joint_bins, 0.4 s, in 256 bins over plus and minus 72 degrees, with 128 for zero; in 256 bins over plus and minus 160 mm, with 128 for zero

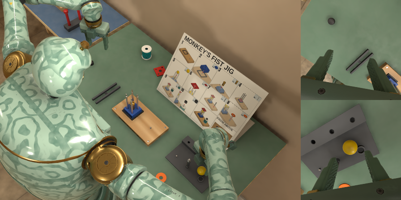R joints 112 79 -119 125 112 -91 88, 364 -363 81, -1 1 -100, -27 -96 -1, 52. L joints 131 63 -119 122 -108 101 -129, 398 294 198, 0 1 -100, 48 -88 0, 66. Torso joints 332. Base. Camera -83 -549 1158, 39 41 -83, 73 -68 1

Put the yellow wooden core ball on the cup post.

125 128 127 126 124 131 126 120 128 128 128 128 128 128 128 153 128 128 128 128
